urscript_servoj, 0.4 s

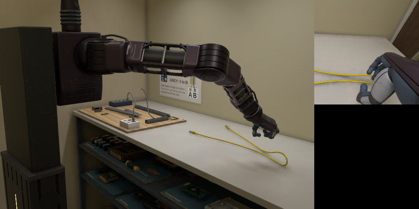R joints 90 61 -121 81 45 -35 113, 592 -393 943, 30 26 -92, 66 -75 0, 13, tips 14 22 90, 14 58 91, 5 36 62, -8 34 55, -18 33 50. Torso joints 737. Base. Camera -422 -962 1287, 64 74 -20, 75 -66 0
servoj([1.5736, 1.0564, -2.1177, 1.4187, 0.7768, -0.6075, 1.9644])
rq_move(213)
set_thumb([0.014, 0.022, 0.090])
set_index([0.014, 0.058, 0.091])
set_middle([0.005, 0.036, 0.062])
set_ring([-0.008, 0.034, 0.055])
set_little([-0.018, 0.033, 0.050])
set_torso([0.737])
set_base([0.000, 0.000, 0.0000])

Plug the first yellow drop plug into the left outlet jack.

servoj([1.5740, 1.0495, -2.1171, 1.4177, 0.7800, -0.6136, 1.9640])
set_thumb([0.014, 0.021, 0.090])
set_base([0.006, 0.008, 0.0083])
